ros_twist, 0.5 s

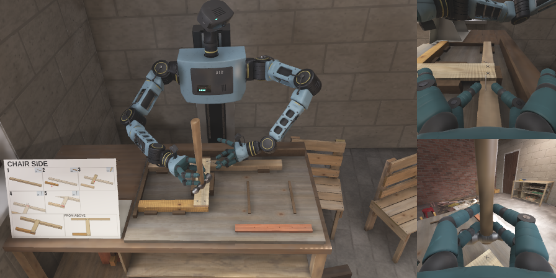R 674 -37 187, 59 81 0, 81 -59 -1, 16, tips 19 -16 130, 19 16 131, -19 17 131, -19 -17 130. L 455 21 88, -2 -96 -27, -100 2 0, 112, tips 19 91 116, 19 -91 117, -19 -17 132, -19 17 131. Base. Camera 1608 74 1083, -79 -6 -61, -3 100 -6

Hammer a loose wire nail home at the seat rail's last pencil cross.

right_twist: {linear: {x: -0.001, y: -0.003, z: 0.015}, angular: {x: 0.00, y: -0.01, z: -0.02}}
right_gripper: {position: 0.001}
right_thumb: {thumb_x: 0.000, thumb_y: 0.000, thumb_z: 0.000}
right_index: {index_x: 0.000, index_y: 0.000, index_z: 0.000}
right_middle: {middle_x: 0.000, middle_y: 0.000, middle_z: 0.000}
right_ring: {ring_x: 0.000, ring_y: 0.000, ring_z: 0.000}
left_twist: {linear: {x: 0.000, y: -0.001, z: 0.000}, angular: {x: 0.00, y: 0.00, z: 0.00}}
left_gripper: {position: 0.112}
left_thumb: {thumb_x: 0.000, thumb_y: 0.000, thumb_z: 0.000}
left_index: {index_x: 0.000, index_y: 0.000, index_z: 0.000}
left_middle: {middle_x: 0.000, middle_y: 0.006, middle_z: 0.000}
left_ring: {ring_x: 0.000, ring_y: -0.007, ring_z: 0.000}
cmd_vel: {linear: {x: 0.000, y: 0.000}, angular: {z: 0.000}}
